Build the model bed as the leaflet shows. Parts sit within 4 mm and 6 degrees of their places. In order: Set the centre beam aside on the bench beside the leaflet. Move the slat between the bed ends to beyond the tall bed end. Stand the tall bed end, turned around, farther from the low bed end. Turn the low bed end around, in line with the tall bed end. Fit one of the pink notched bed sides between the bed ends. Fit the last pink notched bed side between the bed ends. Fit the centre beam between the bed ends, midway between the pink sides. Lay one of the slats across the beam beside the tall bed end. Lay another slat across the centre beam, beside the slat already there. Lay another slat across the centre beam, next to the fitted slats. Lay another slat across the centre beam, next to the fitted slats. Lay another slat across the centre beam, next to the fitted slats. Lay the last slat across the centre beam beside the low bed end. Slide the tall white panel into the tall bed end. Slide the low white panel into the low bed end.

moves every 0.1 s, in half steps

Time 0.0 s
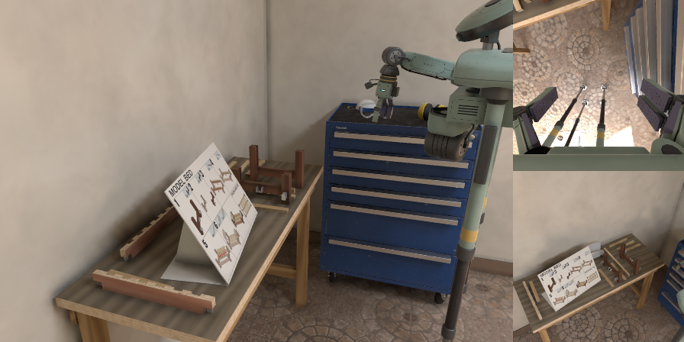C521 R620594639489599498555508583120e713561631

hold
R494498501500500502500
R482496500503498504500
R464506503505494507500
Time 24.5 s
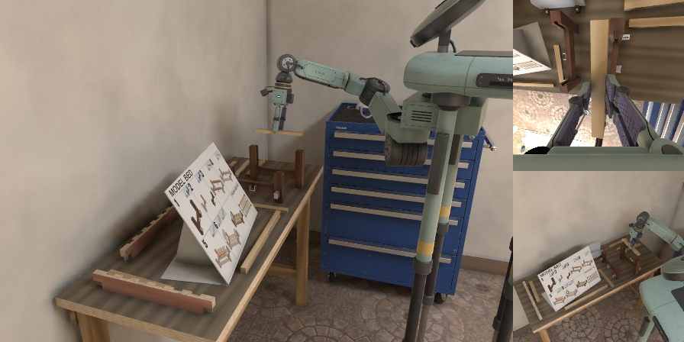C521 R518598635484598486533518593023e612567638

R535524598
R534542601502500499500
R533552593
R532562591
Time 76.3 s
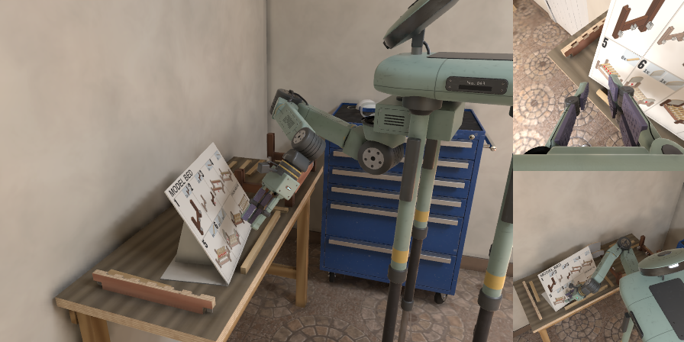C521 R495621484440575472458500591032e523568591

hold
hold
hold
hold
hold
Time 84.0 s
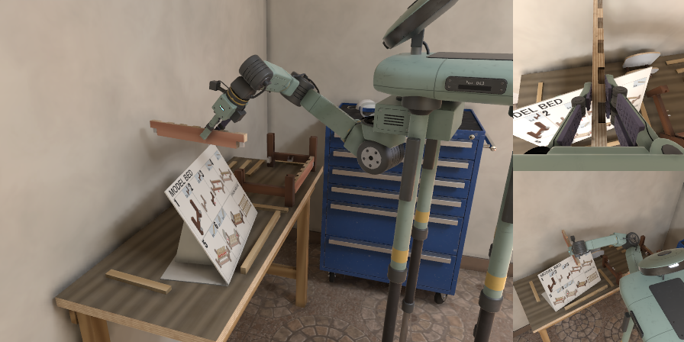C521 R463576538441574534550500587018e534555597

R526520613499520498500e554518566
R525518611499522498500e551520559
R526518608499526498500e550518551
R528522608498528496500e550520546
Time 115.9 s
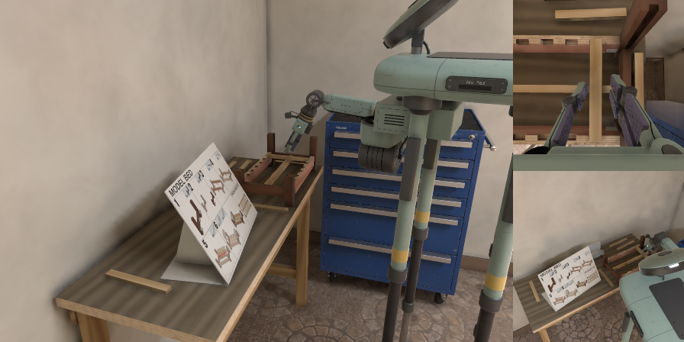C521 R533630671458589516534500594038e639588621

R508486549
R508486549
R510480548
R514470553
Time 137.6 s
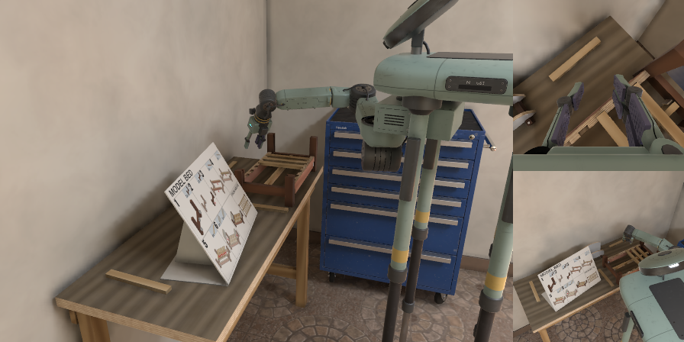C521 R491625664475585547589500546048e596571630

R446526525502538499500
R443534520500538500500
R442542516498538501500
R442546512497536499500
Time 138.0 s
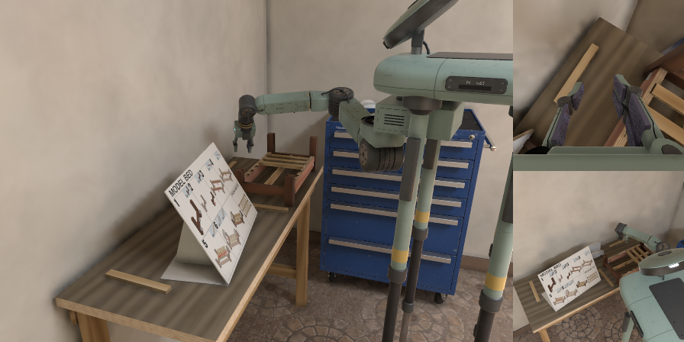C521 R479631669489585552598500520048e576575629

R446542506496536500500
R444538500494536501500
R447530498492538501500
R448524496491536499500
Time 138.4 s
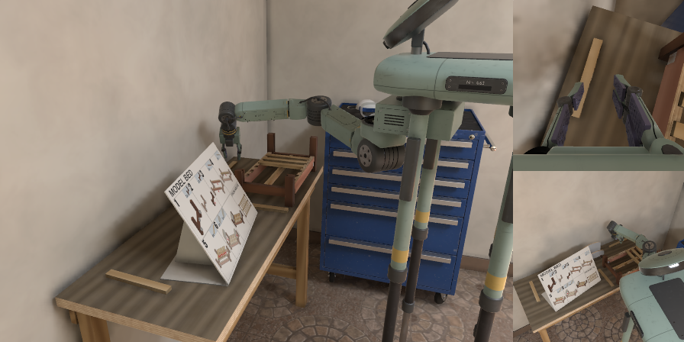C521 R467639670503587548600501493048e554582623

R455520495494534501500
R458520494494530502500
R471522497496522502500
R483522501498514501500
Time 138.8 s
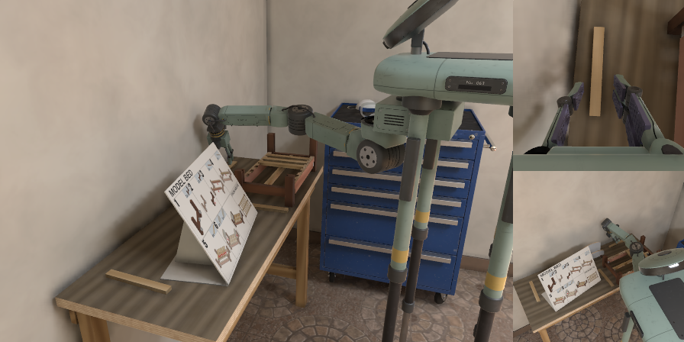C521 R459643669512590542596500472048e537587613

R492514501
R496506500500502500500
hold
hold
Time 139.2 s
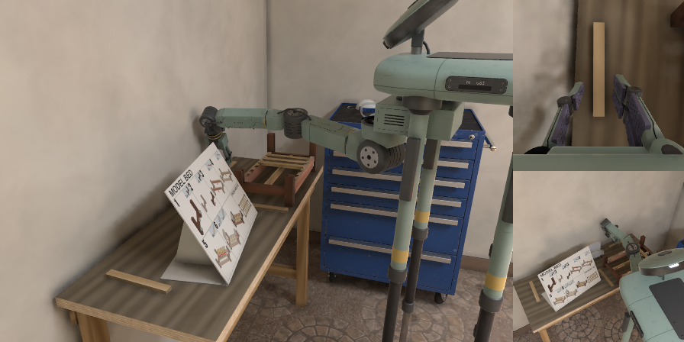C521 R458645669514590542595500469048e534589610

R503520503
R504540505501500502500
R503550507
R502544506
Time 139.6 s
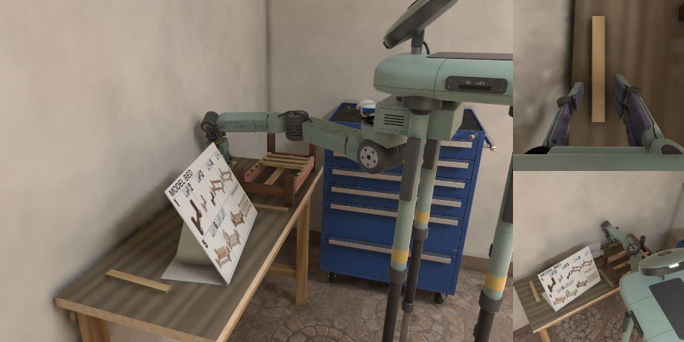C521 R459651670513590542595501469048e535592612

R501524502
R501510502
hold
R500500500500500500460
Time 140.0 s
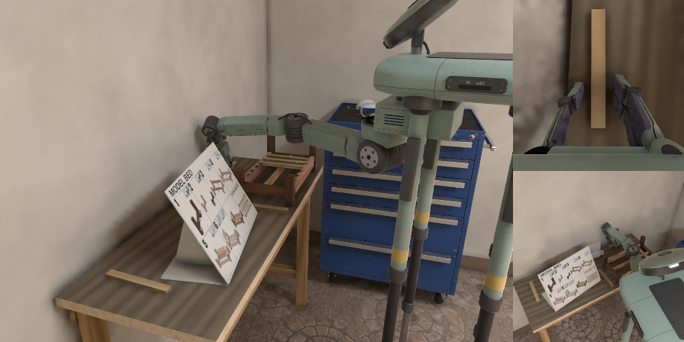C521 R459655671513590542595501469048e535594612

R499500498500500500460
R500500500500500500460
R500500500500500500460
R500500500500500500465
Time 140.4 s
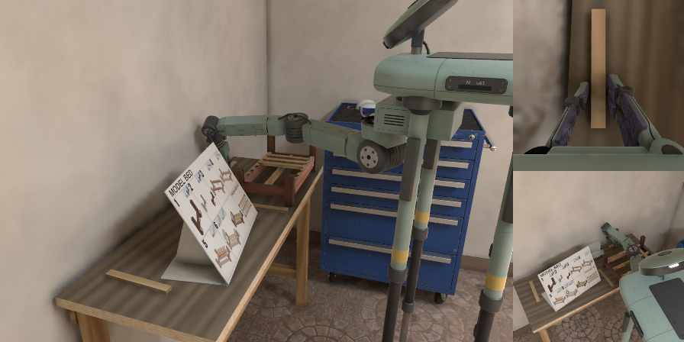C521 R459655670513590542595501469027e535594612

hold
hold
hold
hold
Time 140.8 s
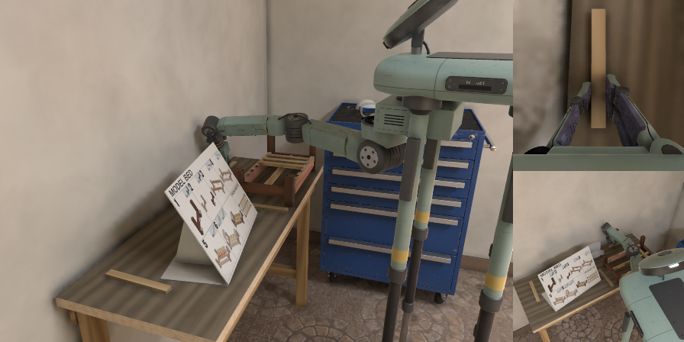C521 R459655670513590542595501469023e535594612

hold
hold
hold
R500482500500498500500
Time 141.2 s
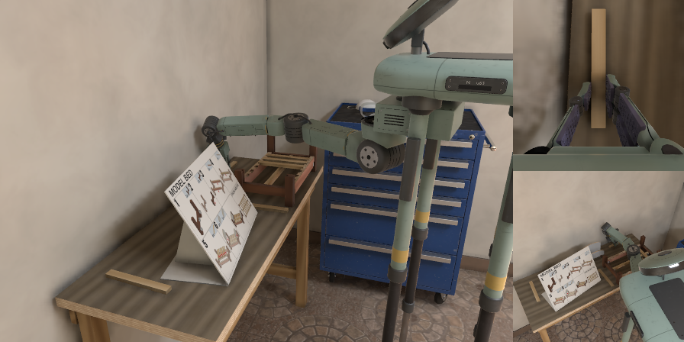C521 R459655670513590542595501469023e535594612

R503464501500496500500
R511456500500488500500
R520460500499478503500
R530464498499470503500
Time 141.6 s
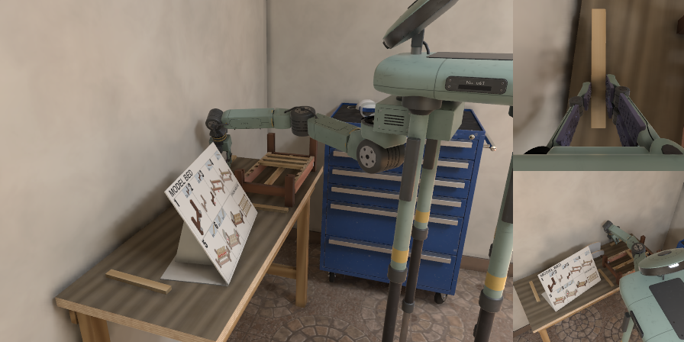C521 R462646670507590543598502480023e541588617

R537464495500464504500
R544462492500462504500
R552460489498462505500
R556458483496462506500
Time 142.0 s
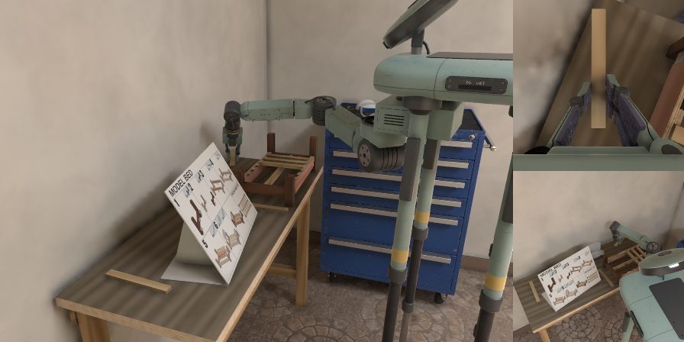C521 R471638668492590544600505507023e562581627

R560458479498462505500
R565458475498462505500
R567464467496462506500
R567472463495462504500
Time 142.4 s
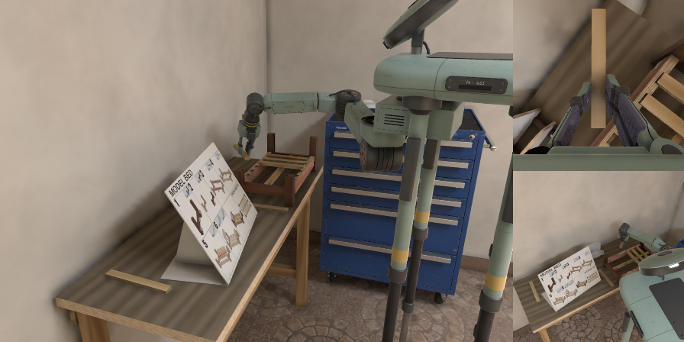C521 R485630662477590538594510534023e586577631

R569476458495460504500
R567482454497460503500
R570488451498460505500
R566494450495462504500
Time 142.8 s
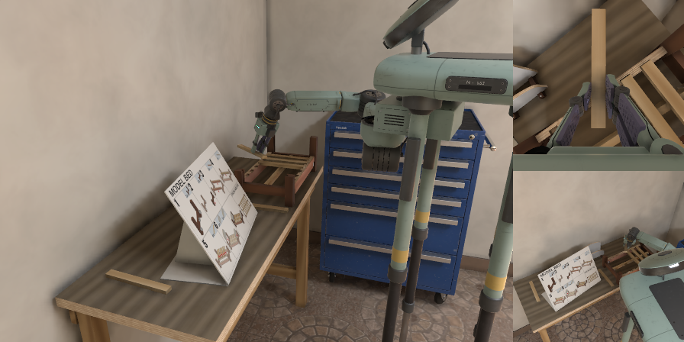C521 R499627652465589529580513558023e608577630

R568496451494462502500
R567498452496462502500
R566500450496460502500
R567502452496460502500
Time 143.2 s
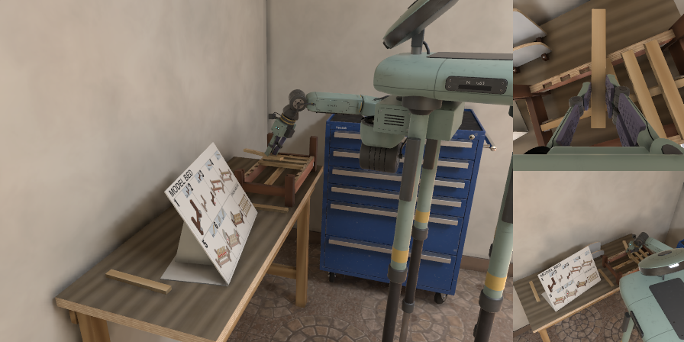C521 R513626642457589516561515578023e627582626

R567506452494462501500
R564510456496464500500
R559516460496466500500
R542522471497474499500
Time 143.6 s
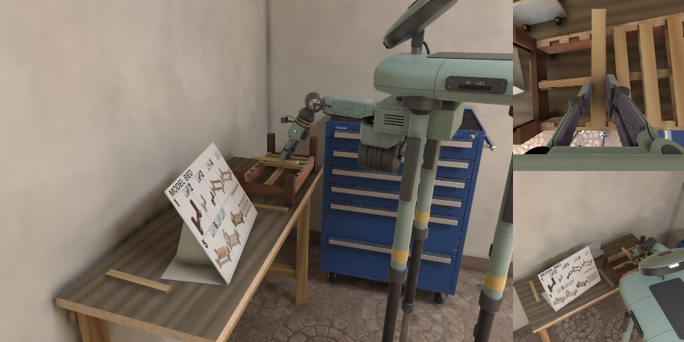C521 R525628633454589505542517589023e641590620

R525526483497484499500
R511518491497492499500
hold
hold
hold
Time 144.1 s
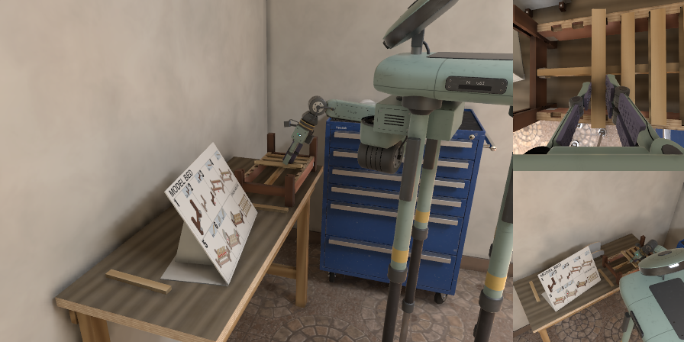C521 R528632631455589500535518592023e644593618

R500510500502500499500
R500520500
R500520500
R500512500
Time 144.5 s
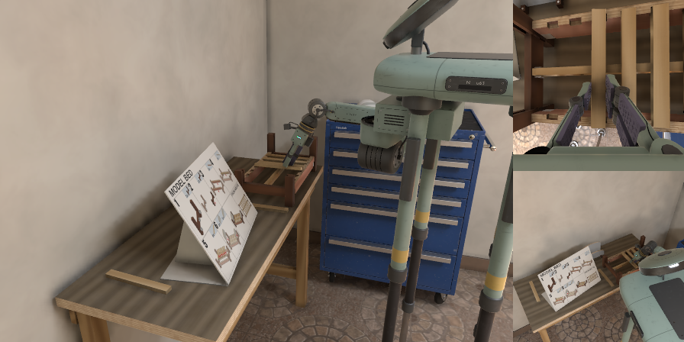C521 R528634631455589500535517592023e644594618

R498506501
R496504502
R496504502501500502500
R500504500502500504500e504514500
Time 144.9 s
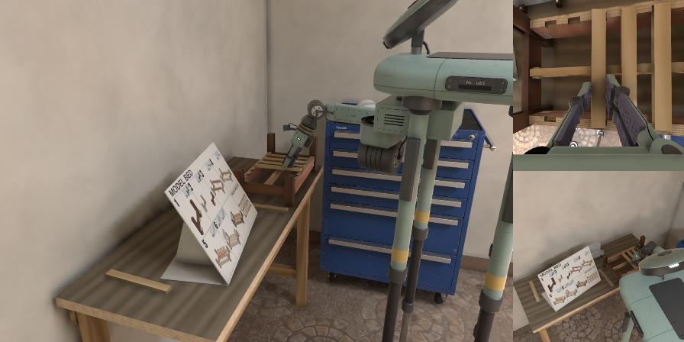C521 R528636631455589500535517592023e644595618

R503504501503500503500
R503504503504500500500
R501504502511500495500
R498506496518500492500
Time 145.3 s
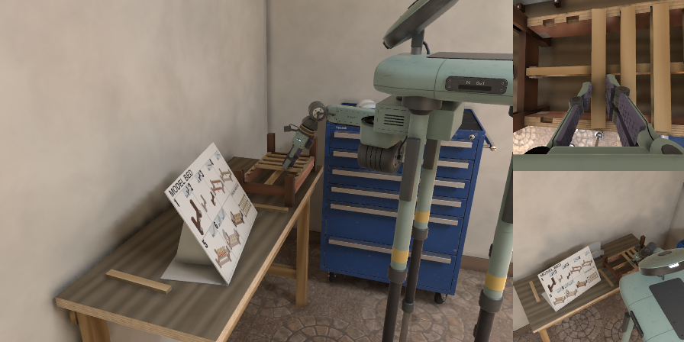C521 R528637631455589504535513593023e645595618

R498506494522500491500
R498506496519500494500
R498504496512500497500
hold
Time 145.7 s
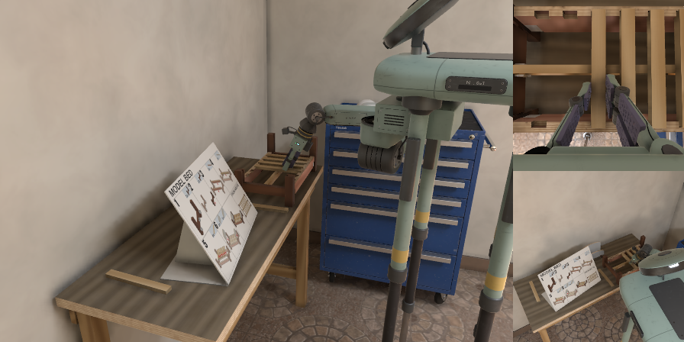C521 R528638631459590516535499594023e643590619

R500502500
hold
R500502500499500498515
hold
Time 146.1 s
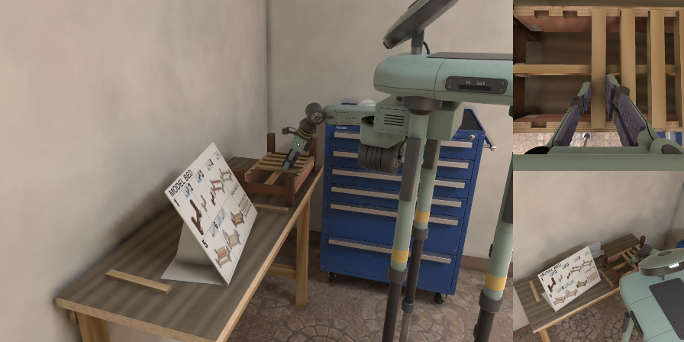C521 R528638631459590516535499594023e643590619

R500502500500500500500
R500500500
hold
hold
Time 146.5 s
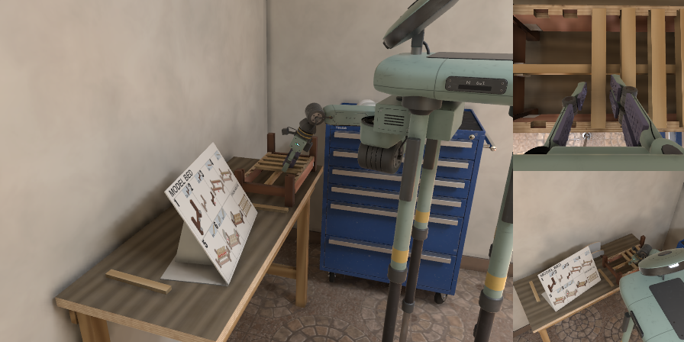C521 R528638630459590516535499594038e643590619

hold
hold
R504480498
R507462495500500500510
R503456486
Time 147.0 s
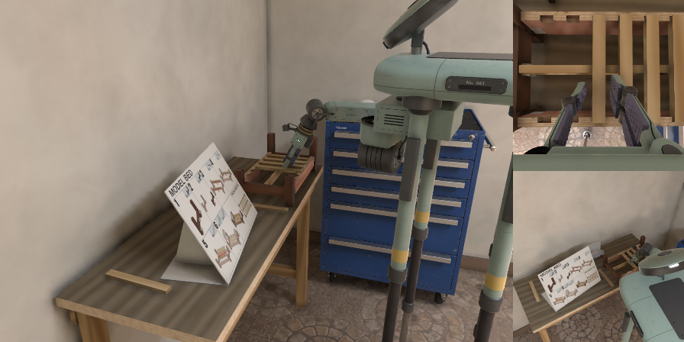C521 R528633630459590516535499594041e643588618

R495462472
R480466448500502500500
R466470425501504502500
R455478410501506502500
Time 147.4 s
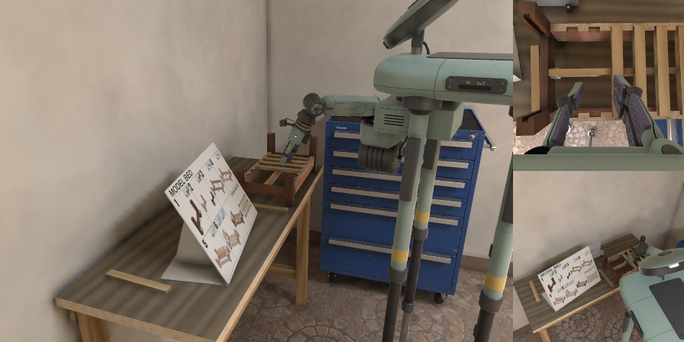C521 R523626618459589518537499593048e639582620

R449486404499504503500
R445492406499504503500
R440496406500504504500
R438504409502506504500
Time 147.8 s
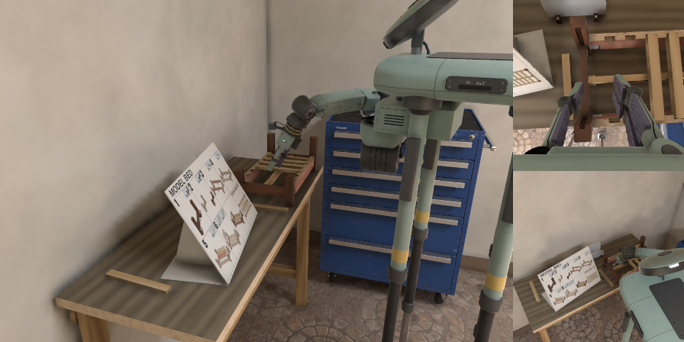C521 R513625600458589519540499592048e621572626

R438510411501506502500
R438512409501504502500e366472511
R439512408500504504500e359506510
R444512404e359510501
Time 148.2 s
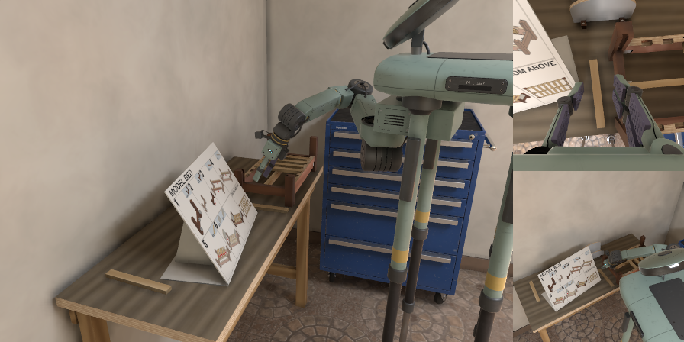C521 R499627579457588522544499590048e593567628

R450512402499504503500e361498485
R460506400e362510476
R464502396501502502500e363510465
R470500393501502502500e372494448
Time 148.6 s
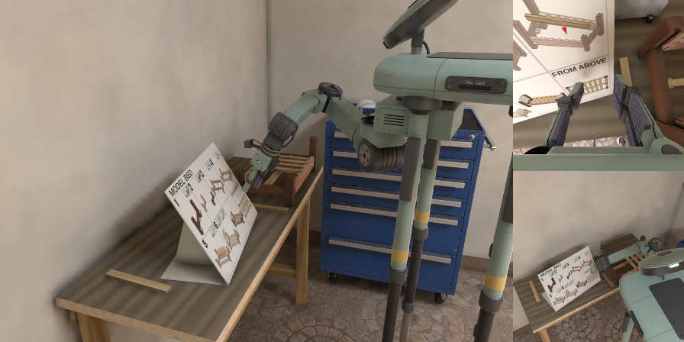C521 R491628560457587523546499589048e564568624

R474496392501502502500
R477494390e384498432
R481492393e389518428
R484490390499500503500e398510417
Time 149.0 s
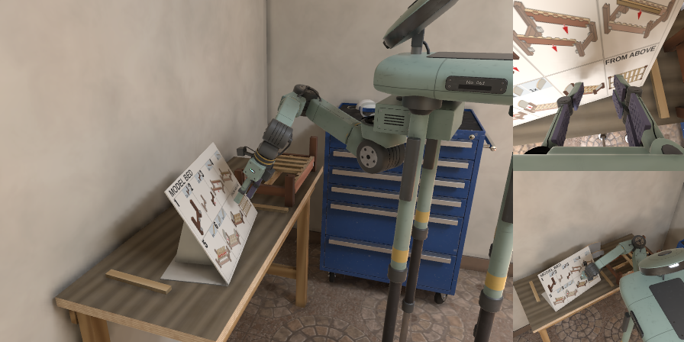C521 R486627535456587524547499588048e540568610

R485488389499502503500e411492407
R487488393
R486488391
R488488390501500502500
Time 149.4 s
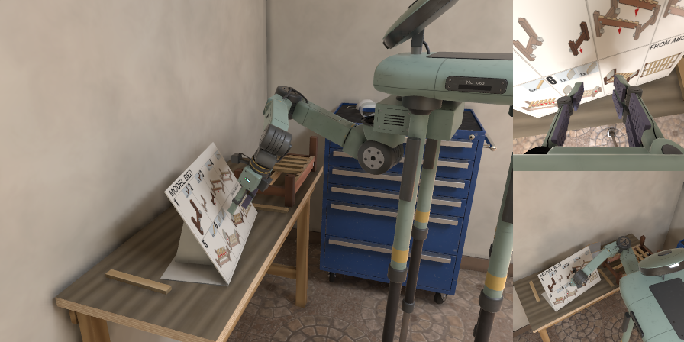C521 R483625515456587524548500588048e523565590

R488486390
R488486390
R486486391
R487486393
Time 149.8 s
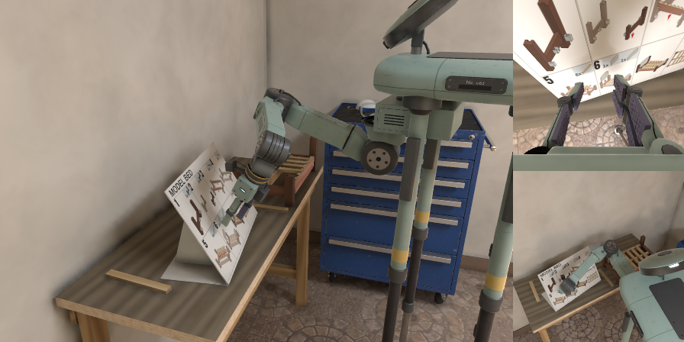C521 R480622489456586525548499588048e513563567

R486486391
R484488391
R483488392
R481488393
